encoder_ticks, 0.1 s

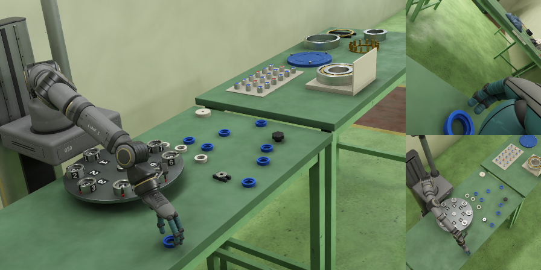R joints 32 76 39 51 -62 29 30, 690 -154 25, 1 0 -100, 97 -26 1, 55, tips 12 5 105, 20 73 105, 5 72 105. Torso joints 590. Base. Camera 1508 -927 783, -60 69 -41, 77 63 -9
2411,2918,2487,2625,1340,2374,2389,55,12,5,105,20,73,105,5,72,105,590,0,0,2048

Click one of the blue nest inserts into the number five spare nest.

2405,2935,2480,2614,1337,2364,2391,47,12,9,105,20,69,105,5,67,105,590,0,0,2048
